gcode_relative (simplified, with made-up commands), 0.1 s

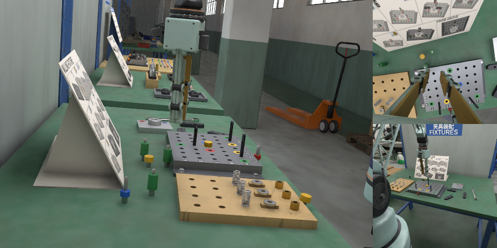R 832 181 129, -1 -1 -100, -30 -95 1, 38. Camera 944 1317 351, -12 -97 -22, -99 10 10

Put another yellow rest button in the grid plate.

G91 G1 X16.7 Y12.5 Z-7.5 A-0.2 B-0.1 C-3.3 S37.6
